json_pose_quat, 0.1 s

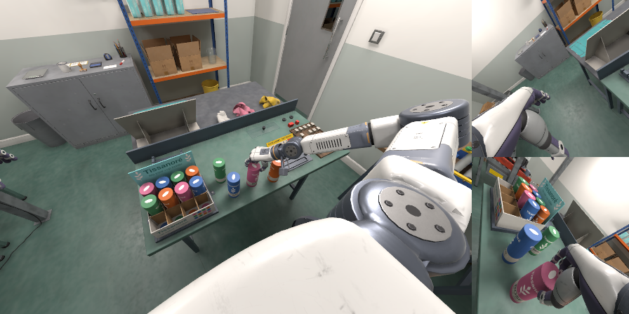R 446 -350 140, 19 5 -98, 74 65 18, 35, tips 15 11 124, 15 79 125, 7 43 65, -10 41 58, -21 41 53. L 713 396 350, 0 0 -100, -100 0 0, 96, tips 15 12 123, 21 -106 124, 4 -106 125, -13 -107 122, -28 -104 102. Base. Camera 116 -41 733, 55 -35 -76, -53 -85 0
{"right": {"position": [0.446, -0.350, 0.140], "rotation": [0.076, 0.411, 0.906, 0.063], "gripper": 0.035, "thumb": [0.015, 0.011, 0.124], "index": [0.015, 0.079, 0.125], "middle": [0.007, 0.043, 0.065], "ring": [-0.010, 0.041, 0.058], "little": [-0.021, 0.041, 0.053]}, "left": {"position": [0.713, 0.396, 0.350], "rotation": [0.000, 0.707, -0.707, 0.000], "gripper": 0.096, "thumb": [0.015, 0.012, 0.123], "index": [0.021, -0.106, 0.124], "middle": [0.004, -0.106, 0.125], "ring": [-0.013, -0.107, 0.122], "little": [-0.028, -0.104, 0.102]}, "base": [0.000, 0.000, 0.000]}

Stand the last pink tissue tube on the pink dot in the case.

{"right": {"position": [0.446, -0.348, 0.153], "gripper": 0.020, "thumb": [0.015, 0.023, 0.124], "index": [0.016, 0.068, 0.124], "middle": [0.007, 0.044, 0.063], "ring": [-0.011, 0.042, 0.056], "little": [-0.021, 0.041, 0.052]}}
